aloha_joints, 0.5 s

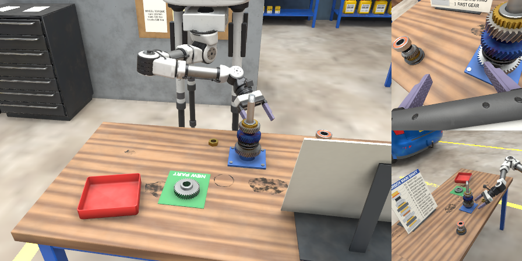R joints 36 97 -95 139 -145 63 81, 648 289 108, 63 52 -57, 64 -77 0, 98. Torso joints 528. Base. Camera 1751 242 726, -84 -16 -52, -18 98 -2
[0.631, 1.689, -1.661, 2.426, -2.525, 1.099, 1.420, 0.89, 0.528, 0.000, 0.000, 0.000]

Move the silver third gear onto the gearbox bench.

[0.796, 1.783, -1.564, 2.297, -2.320, 0.943, 1.265, 0.89, 0.528, 0.000, 0.000, 0.000]
